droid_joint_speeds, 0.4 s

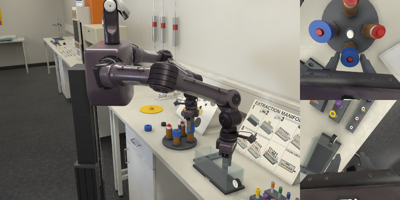R joints 101 41 -125 78 -65 14 -31, 556 -305 170, 0 0 -100, -37 -93 0, 53. L joints 73 50 -95 102 -74 -15 120, 435 218 104, 0 0 -100, 34 94 0, 56. Torso joints 931. Base. Camera 355 -1365 810, -9 94 -32, 100 9 -2

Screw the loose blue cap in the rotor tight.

[0.00, 0.00, 0.00, 0.00, 0.00, 0.00, 0.00, 0.52, -0.10, 0.00, 0.13, -0.02, -0.06, -0.04, 1.05, 0.85, 0.001, 0.000, 0.000, 0.000]
